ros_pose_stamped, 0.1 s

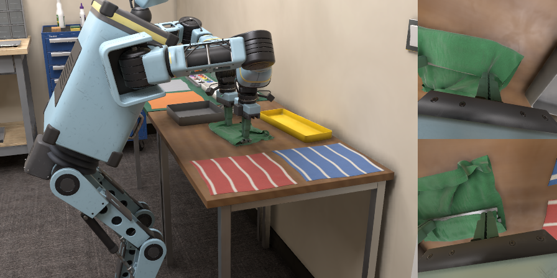R 465 -75 811, -2 7 -100, 12 -99 -7, 2. L 452 68 812, 2 -7 -100, -11 99 -7, 2. Base. Camera -146 -1612 1381, 28 90 -34, 95 -30 -1
right_pose: {position: {x: 0.4654, y: -0.0752, z: 0.8111}, orientation: {x: -0.998, y: -0.059, z: 0.006, w: 0.034}}
right_gripper: {position: 0.0017}
left_pose: {position: {x: 0.4518, y: 0.0676, z: 0.8117}, orientation: {x: -0.057, y: 0.998, z: -0.036, w: 0.006}}
left_gripper: {position: 0.0017}
base: {forward: 0.0000, left: 0.0000, turn_left: 0.000}

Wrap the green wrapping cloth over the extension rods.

right_pose: {position: {x: 0.4654, y: -0.0753, z: 0.8110}, orientation: {x: -0.998, y: -0.059, z: 0.006, w: 0.035}}
right_gripper: {position: 0.0007}
left_pose: {position: {x: 0.4518, y: 0.0675, z: 0.8117}, orientation: {x: -0.057, y: 0.998, z: -0.036, w: 0.006}}
left_gripper: {position: 0.0004}
